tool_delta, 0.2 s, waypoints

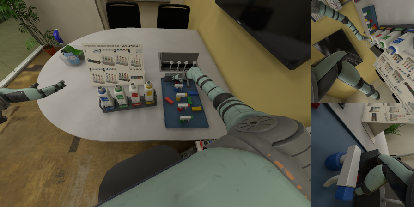R 204 615 612, 15 94 31, -90 0 44, 51, tips 13 8 104, 20 71 105, 6 71 105. L -398 309 277, -3 34 94, -100 0 -3, 81, tips 13 10 103, 18 -89 104, 3 -90 105. Base. Head -24 53. Camera 650, 3 84 54, 100 -3 0

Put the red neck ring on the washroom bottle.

R505500513500500500499t500501500i500499500m500499500 L500500500500500500500t500500500 B500500500
